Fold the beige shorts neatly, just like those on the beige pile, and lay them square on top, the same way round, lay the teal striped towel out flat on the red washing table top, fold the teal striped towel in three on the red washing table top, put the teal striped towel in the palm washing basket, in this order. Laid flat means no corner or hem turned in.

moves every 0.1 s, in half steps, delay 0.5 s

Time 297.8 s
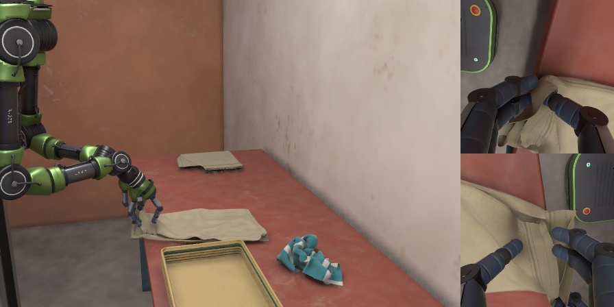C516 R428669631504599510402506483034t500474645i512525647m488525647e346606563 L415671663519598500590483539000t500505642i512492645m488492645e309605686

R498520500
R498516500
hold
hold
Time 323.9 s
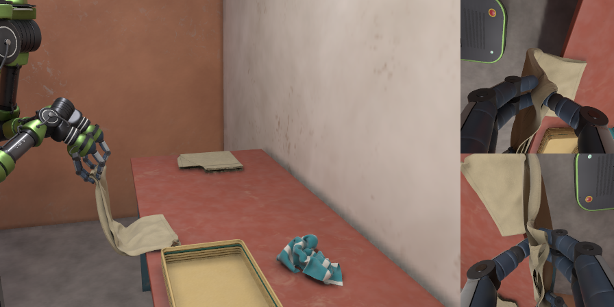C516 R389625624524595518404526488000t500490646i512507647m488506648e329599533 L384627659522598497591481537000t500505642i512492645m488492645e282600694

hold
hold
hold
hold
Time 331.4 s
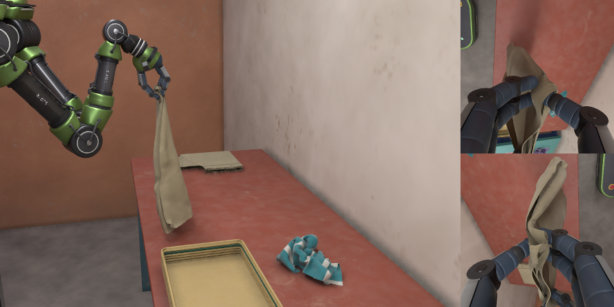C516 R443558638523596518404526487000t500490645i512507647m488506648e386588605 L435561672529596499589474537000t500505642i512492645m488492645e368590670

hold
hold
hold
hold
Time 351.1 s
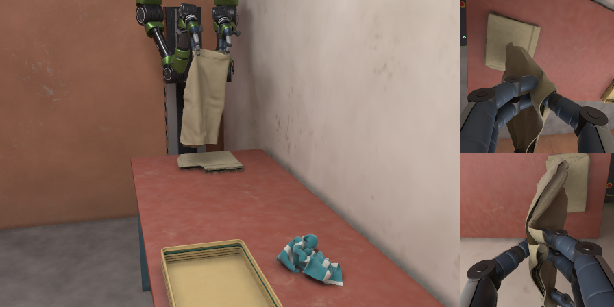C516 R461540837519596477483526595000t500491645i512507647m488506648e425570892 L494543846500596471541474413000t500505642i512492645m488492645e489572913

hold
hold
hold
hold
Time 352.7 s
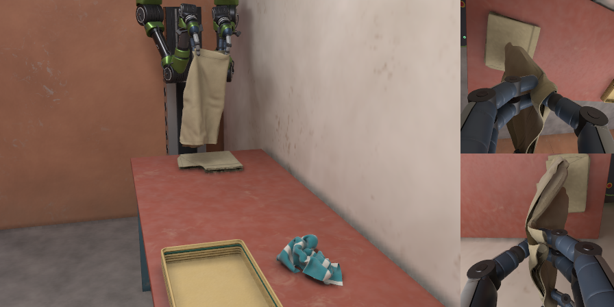C516 R461540837519596477483526595000t500491645i512507647m488506648e425570892 L494543846500596471541474413000t500505642i512492645m488492645e489572913

hold
R501498494 L501498492
R504498481 L504498481
R505498471 L507500471498498498500
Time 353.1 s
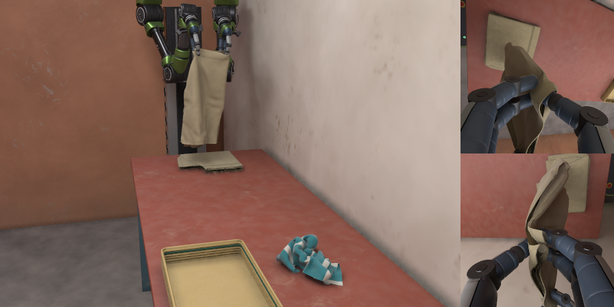C516 R461540837519596477483526595000t500491645i512507647m488506648e425570892 L494543846500596471541474413000t500505642i512492645m488492645e489572913

R506498463498502498500 L508500465
R507500459 L509500459498496498500
R509502455496502498500 L509498455
R511502451496502496500 L511500451498498498500
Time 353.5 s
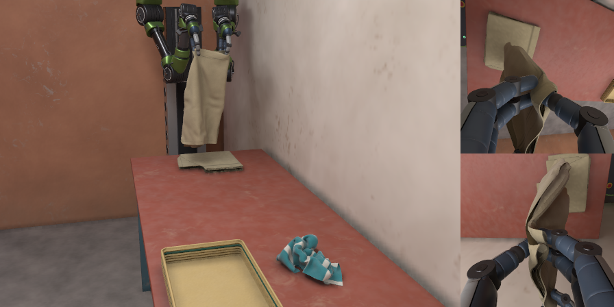C516 R461540835519596478483526595000t500491645i512507647m488506648e425570891 L494543845500596471541474413000t500505642i512492645m488492645e489572913

R512502448 L512500446498498498500
R512502444 L512502442496496498500
R511502440496502498500 L513502440496496498500
R513504436496502496500 L513502436496496498500
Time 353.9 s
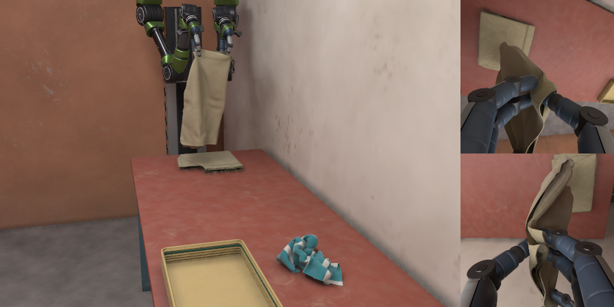C516 R463540827519595477484527595000t500491645i512507647m488506648e424568888 L496543837501596471543473414000t500505642i512492645m488492645e490570910

R513504436496502496500 L515504436496496496500
R513506434496502496500 L515504434
R513508434496502496500 L514504432496496496500
R514508432496502496500 L514504430
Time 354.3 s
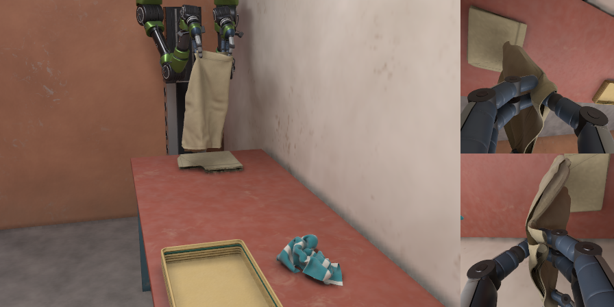C516 R465541817520595475485528595000t500491645i512507647m488506648e424566885 L498543826503595470544471415000t500505642i512492645m488492645e490567907

R514508430496502496500 L516506430496496498500
R514508430496502496500 L516506430496496498500
R514508430 L516506432496496498500
R514510432494502499500 L516506432496498498500
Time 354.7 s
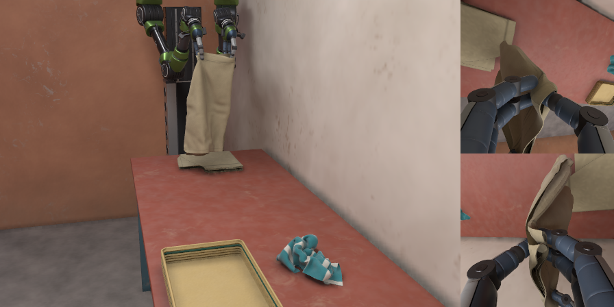C516 R468543804522594473486530594000t500491645i512507647m488506648e423563881 L501544814505595468545470416000t500505642i512492645m488492645e491563902

R515510434494502499500 L514508432496500498500
R515512436494502499500 L515510434494500499500
R513512436 L515512436494500499500
R513516438496500498500 L515514438494500499500
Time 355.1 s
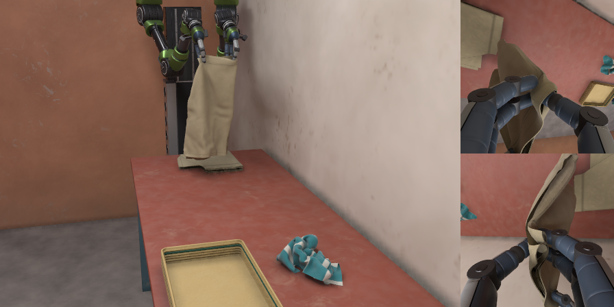C516 R471545791523593472487532594000t500491645i512507647m488506648e424559876 L504546800507594467547468418000t500505642i512492645m488492645e492558897

R511514440494500499500 L513514440494500499500
R512516444 L514514444
R512514446494502499500 L512514446496500498500
R511514451 L512512450496500498500
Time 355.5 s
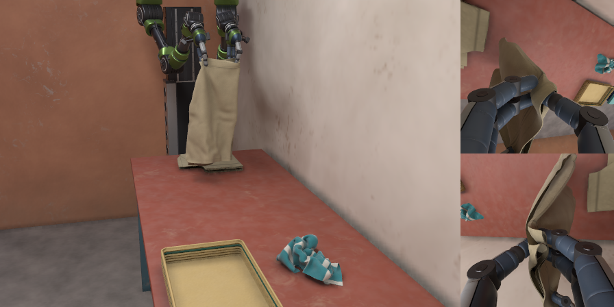C516 R474548778523592469488534593000t500491645i512507647m488506648e424555872 L507548787507593465547466419000t500505642i512492645m488492645e494552892

R511512454 L511514454496500498500
R509512459496500498500 L509512459496500498500
R508510463 L508510463
R505508469496500498500 L507510469496500498500
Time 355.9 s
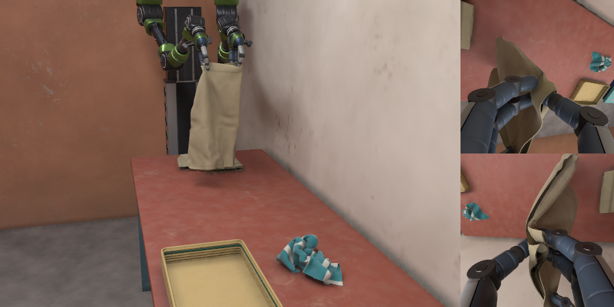C516 R476551768523592468488536593000t500491645i512507647m488506648e424551869 L509551777508593463547464419000t500505642i512492645m488492645e494548889

R503506475 L505506475
R503504488 L505504487
hold
hold
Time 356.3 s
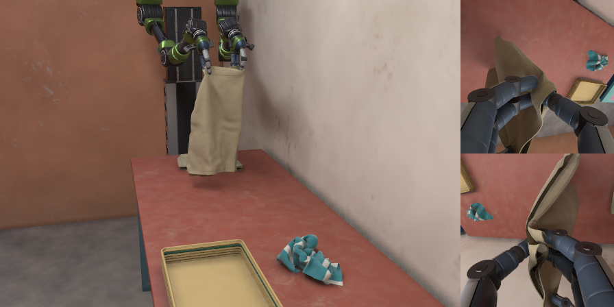C516 R478554758524591466489538592000t500491645i512507647m488506648e425545864 L512554767509592462546462420000t500505642i512492645m488492645e495540885

hold
R498496504
hold
hold
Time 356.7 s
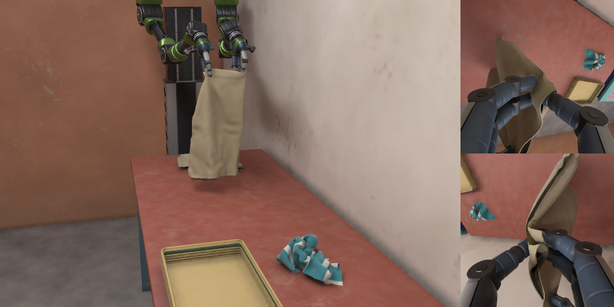C516 R479555755524591465489538592000t500491645i512507647m488506648e426543863 L513555763509591461546461420000t500505642i512492645m488492645e496537883

L500496502
hold
L500496504
hold
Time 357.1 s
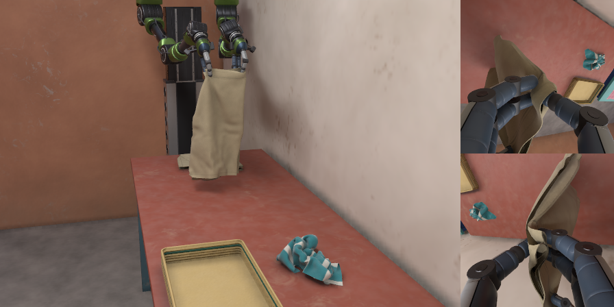C516 R479555755524590465489539592000t500491645i512507647m488506648e426543863 L513555764509591460546461420000t500505642i512492645m488492645e496537883

hold
hold
hold
hold
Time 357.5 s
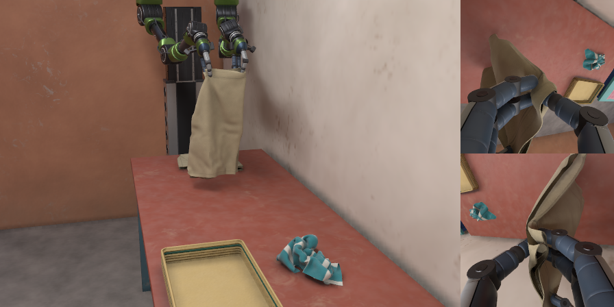C516 R479555754524590465489539592000t500491645i512507647m488506648e426543863 L513555763509591460546461420000t500505642i512492645m488492645e496537883

hold
hold
hold
hold
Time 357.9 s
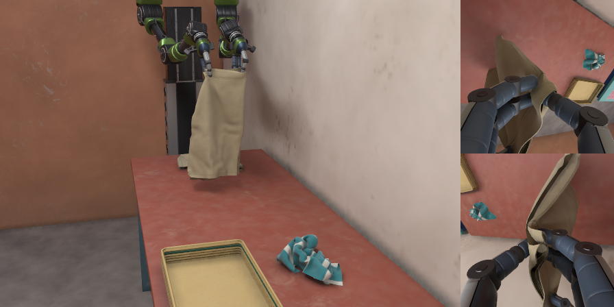C516 R479555755524590465489539592000t500491645i512507647m488506648e426543863 L513555763509591460546461420000t500505642i512492645m488492645e496537883

hold
hold
hold
hold
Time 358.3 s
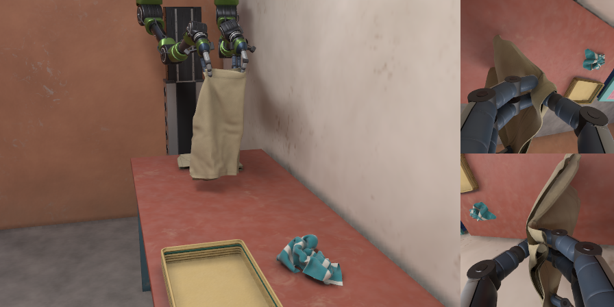C516 R479555755524590465489539592000t500491645i512507647m488506648e426543863 L513555763509591460546461420000t500505642i512492645m488492645e496537883

hold
hold
hold
hold
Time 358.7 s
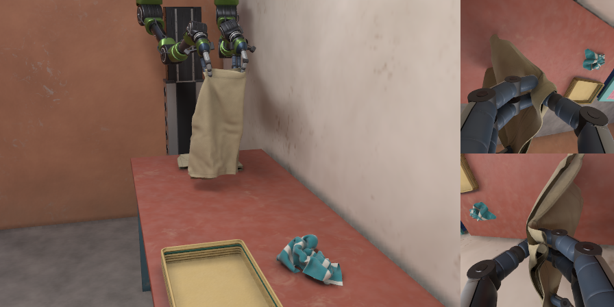C516 R479555755524590465489539592000t500491645i512507647m488506648e426543863 L513555763509591460546461420000t500505642i512492645m488492645e496537883

hold
hold
hold
hold
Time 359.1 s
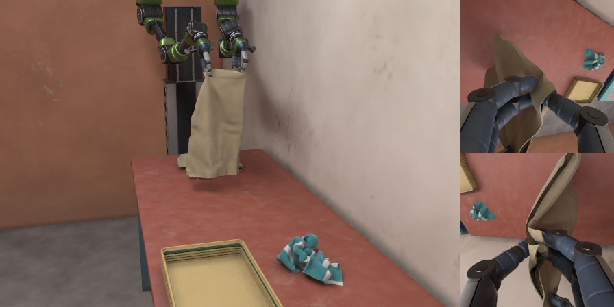C516 R479555755524590465489539592000t500491645i512507647m488506648e426543863 L513555763509591460546461420000t500505642i512492645m488492645e496537883

hold
hold
hold
hold
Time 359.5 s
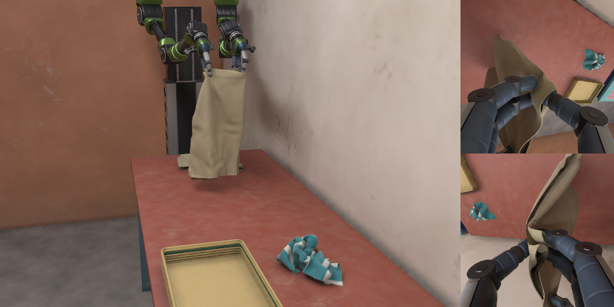C516 R479555755524590465489539592000t500491645i512507647m488506648e426543863 L513555763509591460546461420000t500505642i512492645m488492645e496537883

hold
hold
hold
hold
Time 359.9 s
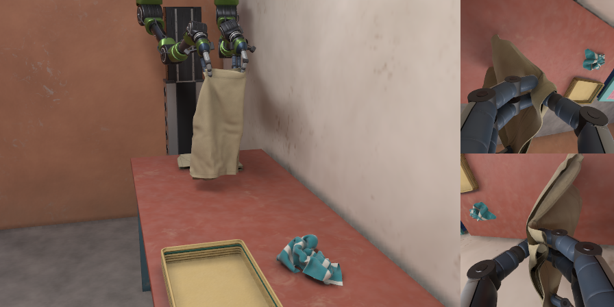C516 R479555755524590465489539592000t500491645i512507647m488506648e426543863 L513555763509591460546461420000t500505642i512492645m488492645e496537883

hold
hold
R497508510 L499510510
R496520517 L498522516
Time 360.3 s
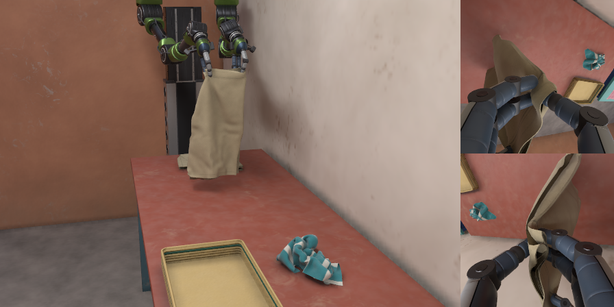C516 R479555755524590465489539592000t500491645i512507647m488506648e426543863 L513555763509591460546461420000t500505642i512492645m488492645e496537883

R495534525 L497534525
R495536529 L495538531
R492542537 L492542539
R491542543 L491544545
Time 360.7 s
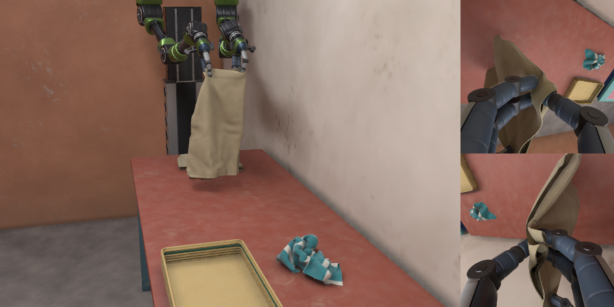C516 R479556755524590465489539592000t500491645i512507647m488506648e425543863 L513556763509591460546461420000t500505642i512492645m488492645e496537883

R488544552 L488544554
R487544560 L487546560
R485546566 L485546566
R484546572 L486548570
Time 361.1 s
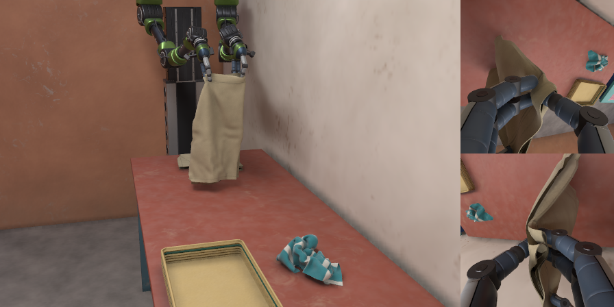C516 R478562758524590465489539592000t500491645i512507647m488506648e424548866 L512562767509591460546461420000t500505642i512492645m488492645e496542886

R484546574 L486546574
R484546576502500500500 L486546576502500502500
R484546576 L487546578504500502500
R485546578504500502500 L487546578
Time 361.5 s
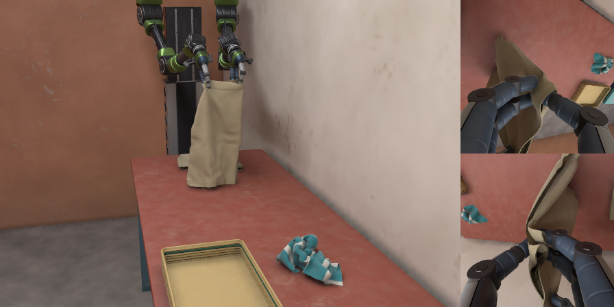C516 R476571769524590464489539592000t500491645i512507647m488506648e421560875 L510571778509591460546461420000t500505642i512492645m488492645e494557896

R485544580504500502500 L485544580504500502500
R485542580504500502500 L485542580504500502500
R485540578504500502500 L485540578504500502500
R486538576 L487540578504500500500
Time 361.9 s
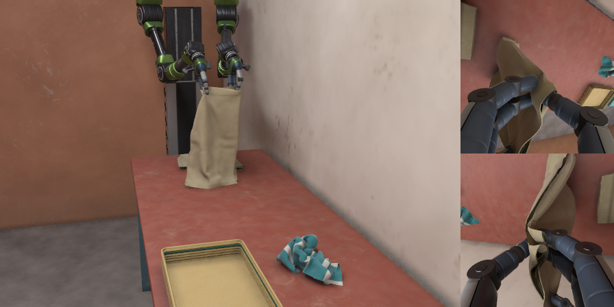C516 R474579780524590465489539592000t500491645i512507647m488506648e418568884 L507579789509591461546461420000t500505642i512492645m488492645e493565905

R486536574504500500500 L486538574504500500500
R486536572504500500500 L488536572
R488532568 L487534566504500502500
R489530564502500502500 L489532564
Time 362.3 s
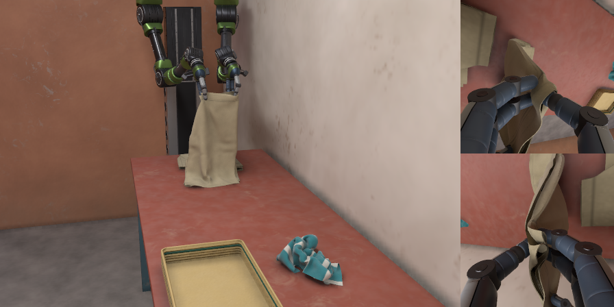C516 R471587794524591467489536592000t500491645i512507647m488506648e413576895 L505587803508592462547463419000t500505642i512492645m488492645e492575917

R488526558502500502500 L488528558
R490524551 L490524551
R491520545502498500500 L491520545502500500500
R492516537 L494516537
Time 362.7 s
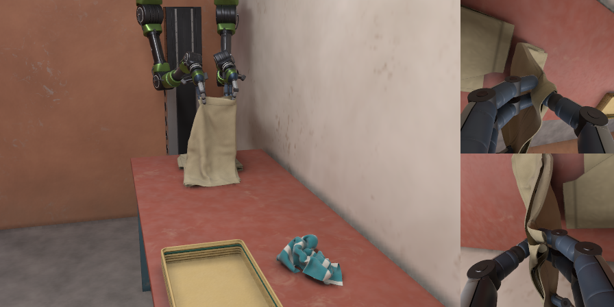C516 R469594807524592469489535593000t500491645i512507647m488506648e408582905 L502594816508593464546465419000t500505642i512492645m488492645e492581929

R495510525502500500500 L497510525
hold
L498500504
hold
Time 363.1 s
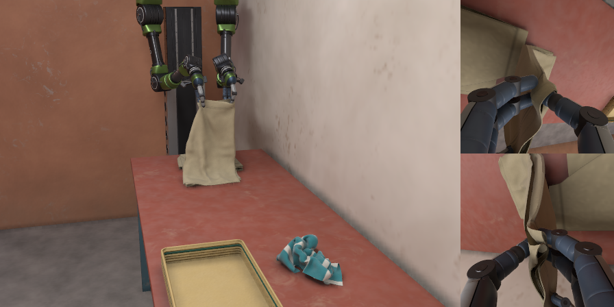C516 R467600818523593470488533594000t500491645i512507647m488506648e402586915 L500600827507594465547466418000t500505642i512492645m488492645e491585941

hold
hold
hold
R498496504
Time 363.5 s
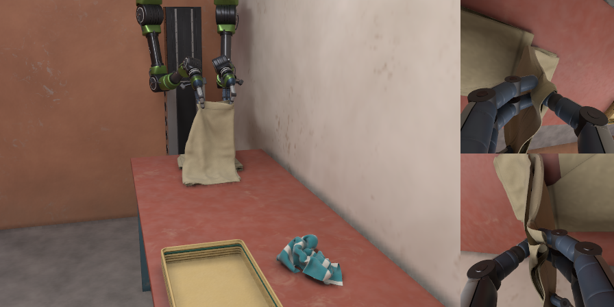C516 R466602821523593471488532594000t500491645i512507647m488506648e401586917 L500601830507594466547467418000t500505642i512492645m488492645e491586944

R498494504
hold
hold
hold
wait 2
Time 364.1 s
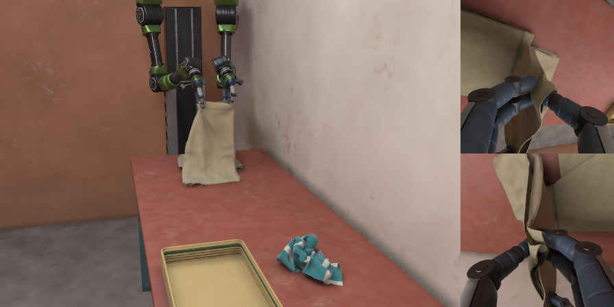C516 R466601821523593471488532594000t500491645i512507647m488506648e401586917 L500601830507594466547467418000t500505642i512492645m488492645e491586944

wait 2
R499500510 L499500510
R498502518 L498502518502500500500
R495504529502500500500 L497506528
R494506533 L496506533502500502500
R494506537502500502500 L496508539502500502500
R495506541502500502500 L497508541504500502500
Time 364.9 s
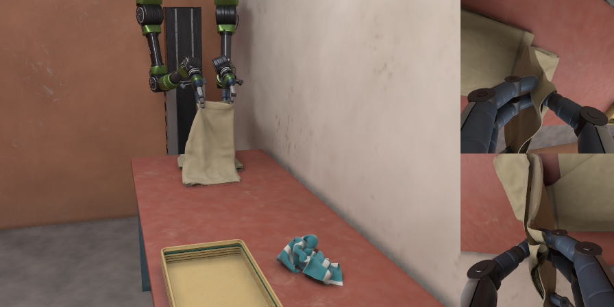C516 R466601821523593471488532594000t500491645i512507647m488506648e401586917 L500601830507594466547467418000t500505642i512492645m488492645e491586944

R495508547504500502500 L497510545
R495508549 L495510547504500500500
R494510551504498502500 L495512549
R494508553 L494510551504500502500
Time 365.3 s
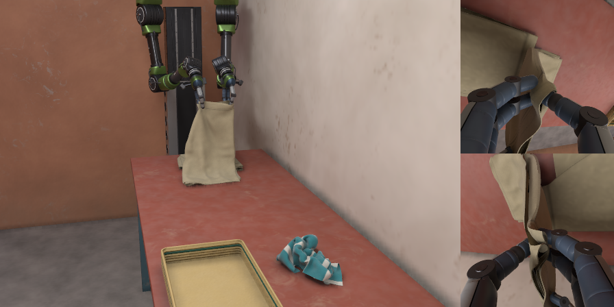C516 R465602826523593472488532594000t500491645i512507647m488506648e399587921 L499603834507594467547468418000t500505642i512492645m488492645e492587949

R494508555504500502500 L494512553
R494508553504500500500 L496510553504500502500
R496508555504500500500 L496510553
R494508553504500500500 L496510553504498502500
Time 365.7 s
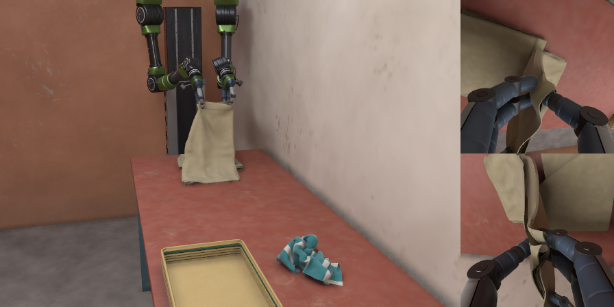C516 R465604833522594473488530595000t500491645i512507647m488506648e396588924 L499604841506595469547470417000t500505642i512492645m488492645e492588954

R494508553504500502500 L496510553504498502500
R494508551 L496508551504500500500
R495506549504498502500 L495508547504500500500m500514494
R495506547 L497508545504500500500
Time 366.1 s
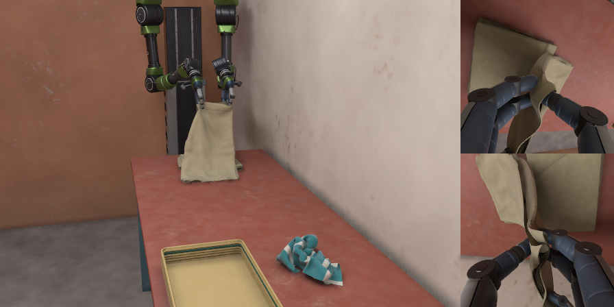C516 R464606842522594475487528595000t500491645i512507647m488506648e392589929 L498607850506596471547472416000t500505642i512492645m488492645e492589962

R497504541 L497506541504500502500
R496504537502500500500 L496506537
R496502533504500500500 L498504532
R497500527 L497502527502500500500
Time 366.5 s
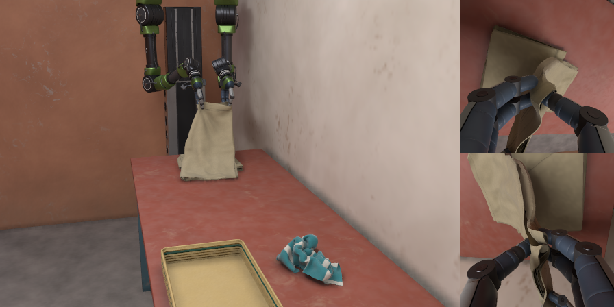C516 R463608852521595478486525596000t500491645i512507647m488506648e387589935 L497609860505596473548474416000t500505642i512492645m488492645e493589972

R498500518 L498502518
L499500508
hold
hold
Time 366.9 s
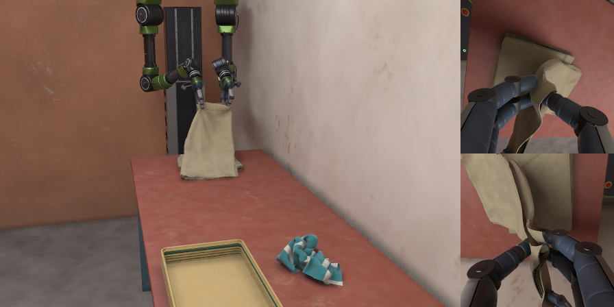C516 R463609859521596479486524596000t500491645i512507647m488507648e383589937 L497610867505597475548476415000t500505642i512492645m488492645e494588978

hold
hold
hold
hold
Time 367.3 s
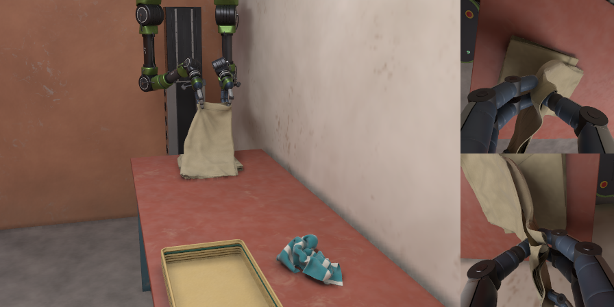C516 R462609862521596480486523596000t500491645i512507647m488507648e382589938 L496611870505597476548477415000t500505642i512492645m488492645e494588979

hold
hold
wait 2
R497498508 L499498508
R498498516 L498498516
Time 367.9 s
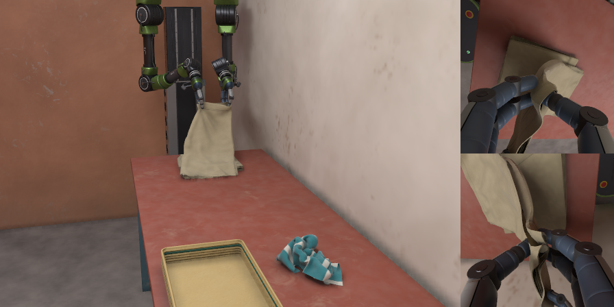C516 R462609862521596481486523596000t500491645i512507647m488507648e382589938 L496611870505597476548477415000t500505642i512492645m488492645e494588979

R497498525502500502500 L497498525502500500500
R495496529 L495498529
R495496531 L495498531502500502500
R494498533502500500500 L496498533502500502500
R494498537504500500500 L496500537504500502500
R494498539 L494500539
R495496541504500502500 L495498541504500500500
